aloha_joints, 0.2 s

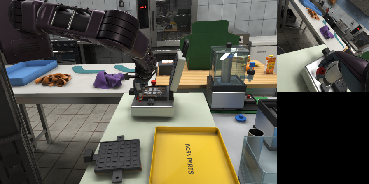R joints 78 59 -113 105 105 -29 -48, 417 -165 960, 0 0 -100, 25 97 0, 18, tips 13 22 104, 20 52 105, 5 55 105, -8 33 49, -18 34 44. Torso joints 813. Base. Camera 35 -906 1335, 42 82 -39, 88 -48 -7
[1.368, 1.038, -1.977, 1.829, 1.831, -0.510, -0.830, 0.23, 0.013, 0.022, 0.104, 0.020, 0.052, 0.105, 0.005, 0.055, 0.105, -0.008, 0.033, 0.049, -0.018, 0.034, 0.044, 0.813, 0.000, 0.000, 0.000]

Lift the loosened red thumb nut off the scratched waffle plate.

[1.321, 1.019, -1.979, 1.801, 1.817, -0.470, -0.839, 0.04, 0.014, 0.040, 0.099, 0.019, 0.044, 0.103, 0.005, 0.046, 0.101, -0.008, 0.033, 0.049, -0.018, 0.034, 0.044, 0.813, 0.000, 0.000, 0.000]
